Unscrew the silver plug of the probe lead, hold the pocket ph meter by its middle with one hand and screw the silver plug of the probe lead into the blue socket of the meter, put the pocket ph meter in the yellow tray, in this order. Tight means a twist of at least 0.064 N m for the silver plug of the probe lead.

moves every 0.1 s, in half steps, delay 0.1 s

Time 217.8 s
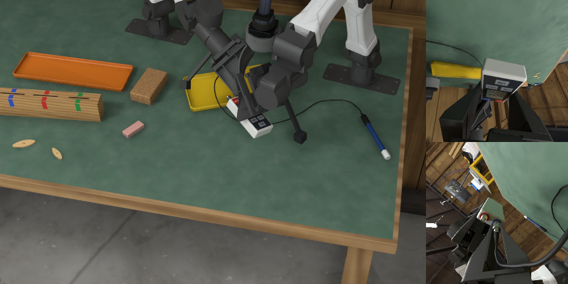C546 R503777559555521419539579547014 L504784547439569538426467441055

R525482512605528347500
R525488510606528348500
R527494508606528348500
R528484503603528348500
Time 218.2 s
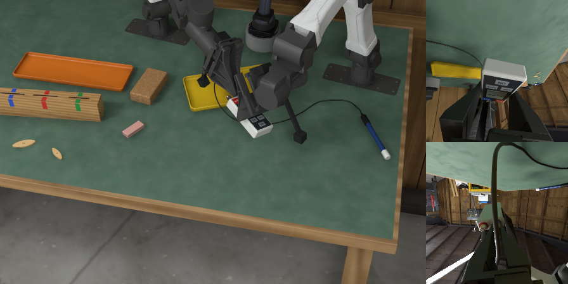C546 R503777559555521419580516558014 L504784547439569538426467441055

R528474498599526346500
R526482500599528346500
R522490505600528347500 L486474504
R517488503599530346500
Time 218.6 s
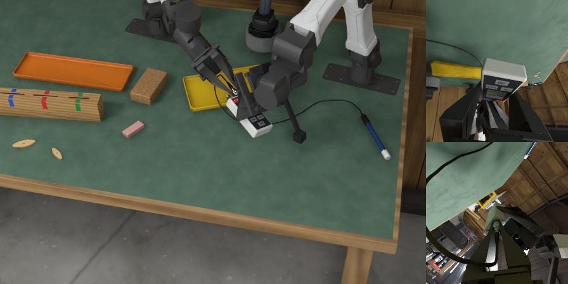C546 R503778558555522419575444536014 L504784547438569538426467441055

R512484504598530347500
R507482503595532346500
R503484501593530350500
R503488501582530364500
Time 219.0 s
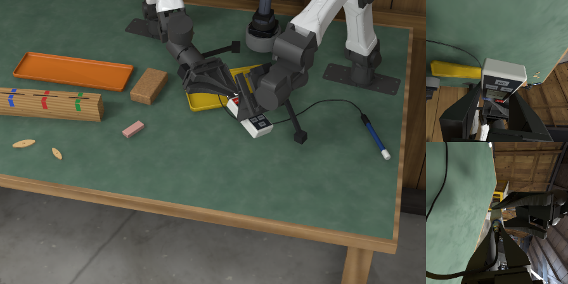C546 R503778558555522419528404493014 L505784547438569538427467441055

R503494501571526383500
R505504504551520418500
R504512507533512449512
R504514507518506473500
